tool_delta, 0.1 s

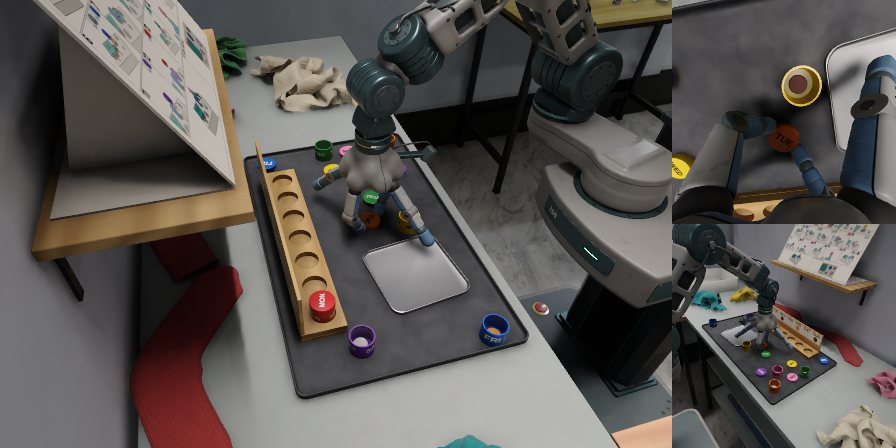R 55 626 681, 0 100 0, -62 0 -78, 36, tips 0 -27 158, 124 0 139, 0 27 158, -124 0 138. Base. Camera 650, -1 69 73, 100 1 0

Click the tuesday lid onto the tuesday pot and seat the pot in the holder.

R498497482500500499482t500521489i494500505m500466480r507500506
